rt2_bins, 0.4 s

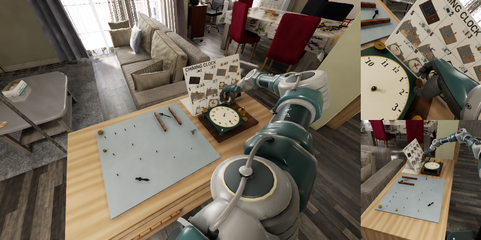R 333 -750 90, -1 0 -100, 99 -15 -1, 30, tips 15 24 124, 24 69 126, 6 69 125, -10 40 66, -22 39 59. Base. Head -49 47. Camera 103 -67 643, 45 -51 -74, -75 -66 0

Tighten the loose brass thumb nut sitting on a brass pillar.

0 126 128 126 128 128 128 192 128 131 128 128 124 128 128 125 128 128 128 128 128 128 128 128 128 128 128 128
